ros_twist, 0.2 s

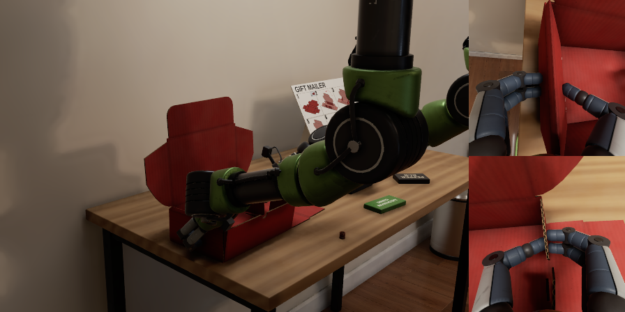R 553 -108 42, 72 3 -70, 5 -100 0, 0, tips 0 -7 127, 12 7 129, -12 7 131. L 500 124 32, 63 -16 -76, -7 -99 15, 25, tips 0 28 126, 12 -14 130, -12 -14 131. Base. Camera -264 811 501, 67 -69 -27, -72 -70 1

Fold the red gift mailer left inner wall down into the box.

right_twist: {linear: {x: 0.000, y: 0.000, z: 0.000}, angular: {x: 0.00, y: 0.00, z: 0.00}}
right_gripper: {position: 0.000}
right_thumb: {thumb_x: 0.000, thumb_y: 0.000, thumb_z: 0.000}
right_index: {index_x: 0.000, index_y: 0.000, index_z: 0.000}
right_middle: {middle_x: 0.000, middle_y: 0.000, middle_z: 0.000}
left_twist: {linear: {x: 0.002, y: 0.002, z: 0.007}, angular: {x: 0.58, y: 0.05, z: 0.48}}
left_gripper: {position: 0.009}
left_thumb: {thumb_x: 0.000, thumb_y: 0.022, thumb_z: 0.018}
left_index: {index_x: 0.000, index_y: 0.000, index_z: 0.000}
left_middle: {middle_x: 0.000, middle_y: -0.011, middle_z: 0.003}
cmd_vel: {linear: {x: 0.000, y: 0.000}, angular: {z: 0.00}}
